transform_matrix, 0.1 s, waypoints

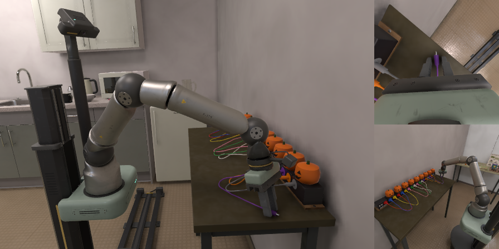R 622 -310 15, 18 -19 -97, -72 -70 0, 25. Base. Camera 404 -858 418, 0 97 -26, 100 -1 -5
matrix: 0.672 -0.718 0.180 0.622 -0.694 -0.696 -0.187 -0.310 0.260 0.001 -0.966 0.015; gripper: 0.025
base: 0.000 0.000 0.000

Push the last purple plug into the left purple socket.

matrix: 0.675 -0.715 0.180 0.622 -0.690 -0.699 -0.189 -0.310 0.261 0.003 -0.965 0.015; gripper: 0.000
base: 0.000 0.001 0.000
